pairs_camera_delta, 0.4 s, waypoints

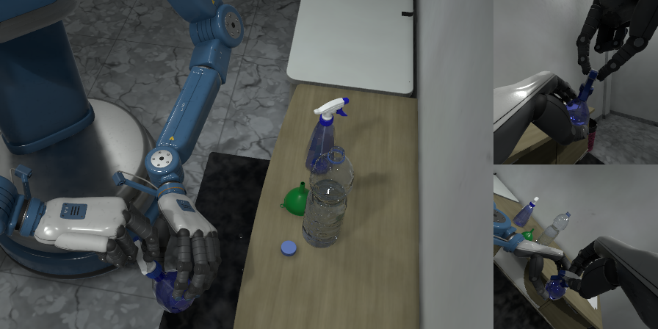R -207 166 1028, 42 64 64, 91 -34 -25, 11, tips 21 53 176, 33 83 176, 10 87 179, -15 61 79, -31 59 72. L -155 246 1107, -14 98 -12, -65 0 76, 65, tips 22 -23 176, 30 -108 179, 5 -111 178, -18 -105 172, -39 -106 155. Camera 1151, 0 -61 -79

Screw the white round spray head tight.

R: position x=+1 y=+0 z=+0 rotation rx=+6.1 ry=+9.7 rz=+9.4 grip=-11 thumb thumb_x=+3 thumb_y=+33 thumb_z=-14 index index_x=-2 index_y=-10 index_z=-3 middle middle_x=-3 middle_y=-22 middle_z=-10 ring ring_x=+0 ring_y=+0 ring_z=+0 little little_x=+1 little_y=+0 little_z=+0 | L: position x=+0 y=-1 z=+0 rotation rx=-0.3 ry=+0.4 rz=-0.9 grip=-15 thumb thumb_x=-2 thumb_y=-39 thumb_z=-9 index index_x=-1 index_y=+23 index_z=-5 middle middle_x=+2 middle_y=+13 middle_z=-3 ring ring_x=+2 ring_y=+6 ring_z=-2 little little_x=+0 little_y=-2 little_z=+0
